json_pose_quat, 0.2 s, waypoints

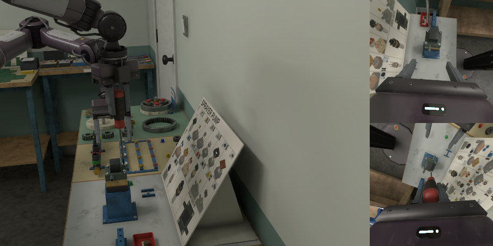R 484 41 319, 0 1 -100, 85 53 1, 29. L 455 167 188, 4 -57 -82, -100 -7 0, 78. Base. Camera 548 -1034 646, 9 94 -33, 99 -11 -3
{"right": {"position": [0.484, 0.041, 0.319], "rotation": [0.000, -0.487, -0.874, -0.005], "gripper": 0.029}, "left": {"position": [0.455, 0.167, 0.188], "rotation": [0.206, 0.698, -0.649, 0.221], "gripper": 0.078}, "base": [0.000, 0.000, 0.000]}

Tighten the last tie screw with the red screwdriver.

{"right": {"position": [0.485, 0.040, 0.311], "rotation": [0.001, -0.275, -0.961, -0.004], "gripper": 0.000}}
